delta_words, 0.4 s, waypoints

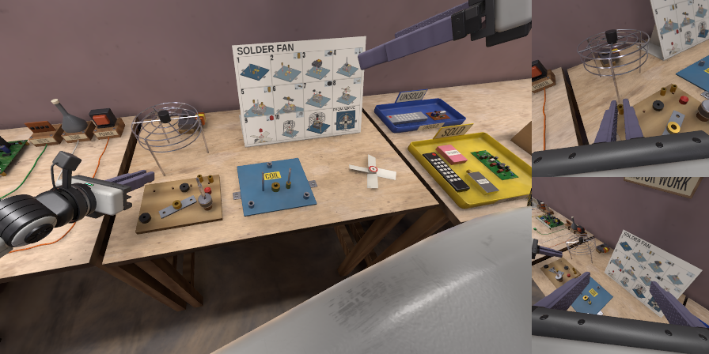R 208 142 411, -59 57 57, 70 0 72, 128. L -316 436 371, 20 55 81, 97 1 -25, 13. Base. Head -25 50. Camera 502, 0 76 64, 100 0 0

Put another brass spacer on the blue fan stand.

R right 0 L right 115 up 70 near 2 cw 8 close 4
